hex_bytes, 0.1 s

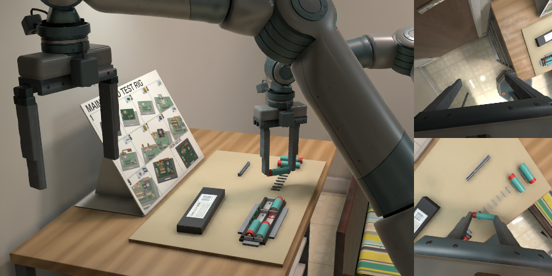R 179 535 1363, 0 100 0, 94 0 33, 64. L -193 292 765, 0 100 0, 59 0 81, 128. Base. Camera 599, 0 32 95, 100 1 0

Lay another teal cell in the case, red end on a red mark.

79D7967FF7FD80471C93E800800800800800800000800800800
